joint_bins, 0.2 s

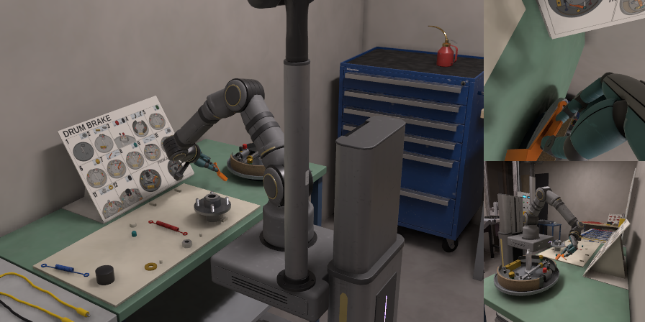R joints 25 40 23 98 -88 70 65, 487 -225 931, -47 -63 -62, 81 -59 -1, 11, tips 14 22 104, 13 54 105, 6 36 56. Torso joints 548. Base. Camera -655 1144 1689, 55 -74 -38, -81 -59 -3

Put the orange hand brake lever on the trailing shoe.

146 109 131 135 136 105 118 0 127 128 128 128 128 128 128 129 127 128 128 128 128
